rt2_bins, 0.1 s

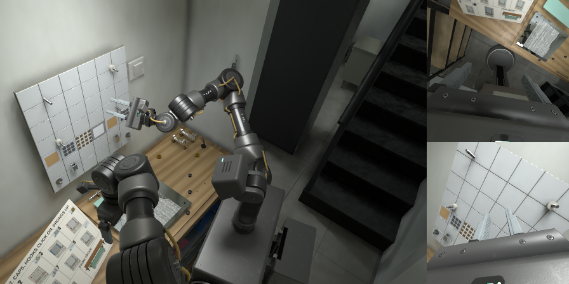R 629 -231 569, 99 14 7, 5 -72 70, 34. L 364 134 524, 0 0 -100, 0 -100 0, 110. Base. Camera 48 507 1315, 18 -69 -70, -93 -35 12

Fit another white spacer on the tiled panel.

0 120 114 116 123 141 126 168 128 128 128 128 128 128 0 128 128 128
